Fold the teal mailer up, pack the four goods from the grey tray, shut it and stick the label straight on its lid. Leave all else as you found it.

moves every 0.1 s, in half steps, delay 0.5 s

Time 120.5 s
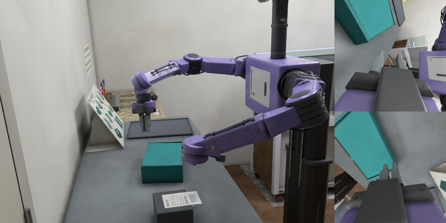C517 R472625581502599485404506529012e529564649 L519627524502537593548418532036e593572457

L515520355529430473500
L508528370531428471500
L493538415529430473500
L480546464525438476500
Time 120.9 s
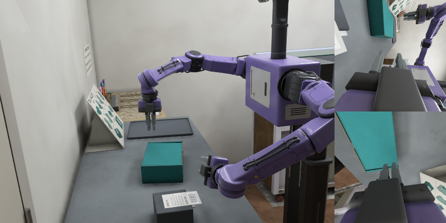C517 R477622578500600499400500504012e530560644 L523629496468520593520406527036e613577453

L480538498516458484500
L487522507
hold
hold
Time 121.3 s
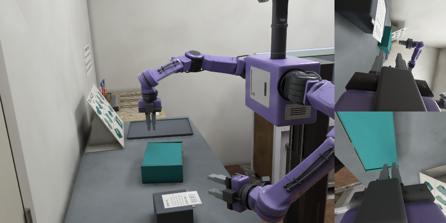C517 R477622578500600500400500504012e530560643 L526633470435513575495401513036e626579453

L500500502500500500500
hold
L489504509500498504500
L476508518499498508500
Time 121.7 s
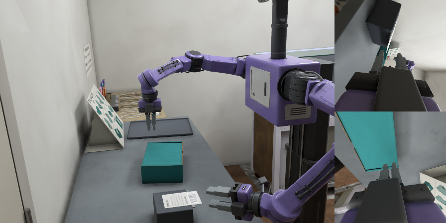C517 R477622578500600500400500504012e530560643 L523639465418513555483401498036e631579454

L465512524499498510500
L461516528499496510500
L463514526
L467510523498498504500
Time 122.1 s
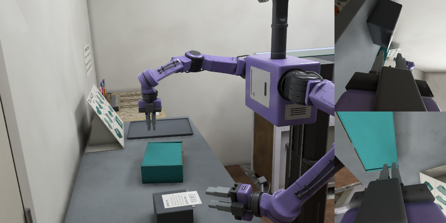C517 R477622578500600500400500504012e530560643 L523639465417513555483402498036e631580454

L478506516
hold
hold
hold
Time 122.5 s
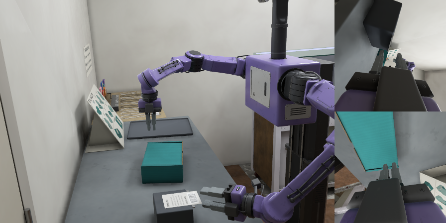C517 R477622578500600500400500504012e530560643 L518641469416509554488401498036e624579453

L500498500500500500464
hold
hold
hold
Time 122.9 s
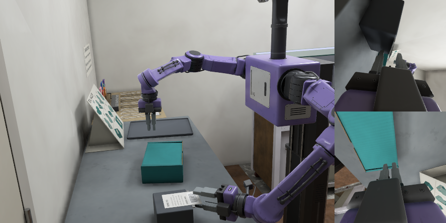C517 R477622578500600500400500504012e530560643 L513643472415508553490401499036e618579453

hold
L502494500503502492500
L504478500503502486500
L505442507
